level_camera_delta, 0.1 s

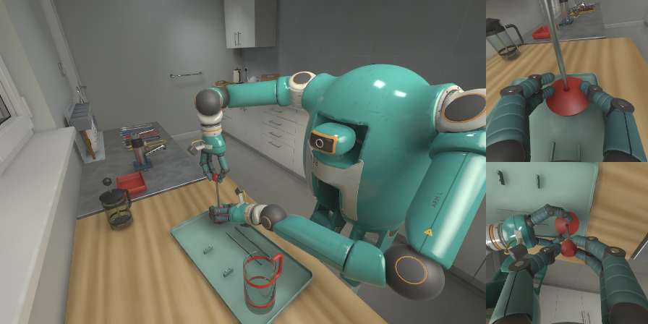R -99 362 619, 0 100 0, -74 0 67, 15, tips 0 -16 145, 12 16 146, -12 17 147. L -96 490 615, -69 35 63, 71 21 67, 38, tips 0 28 145, 12 -27 147, -12 -27 146. Base. Camera 546, -2 45 89, 100 4 0

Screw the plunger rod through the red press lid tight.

R499500500500557500485t500510496i500493497m500490496 L501513497499499497485t500498500i500500500m500510497
